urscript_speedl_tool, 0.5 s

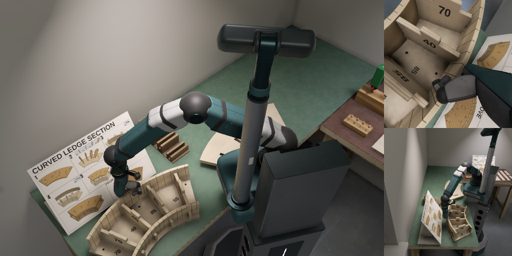R -224 1265 801, 52 77 36, -61 63 -47, 0, tips 44 45 78, 19 35 76, 6 36 72. Base. Camera 1322, 0 75 66, 100 0 0

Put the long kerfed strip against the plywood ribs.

speedl(in_tool([0.001, -0.031, -0.039, 0.00, 0.00, 0.00]), a=5)
rq_move(255)
set_thumb([0.000, 0.000, 0.000])
set_index([0.000, 0.000, 0.000])
set_middle([0.000, 0.000, 0.000])
set_base([0.000, 0.000, 0.000])
